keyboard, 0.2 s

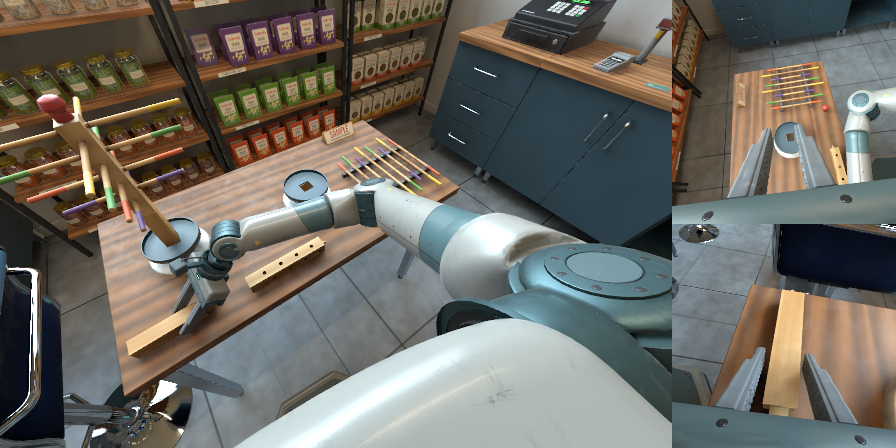R -375 637 202, -56 71 -42, -60 0 80, 51. L -233 81 534, 53 76 37, 57 0 -82, 30. Base. Camera 1422, 0 79 62, 100 0 0

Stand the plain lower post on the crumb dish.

R> w1
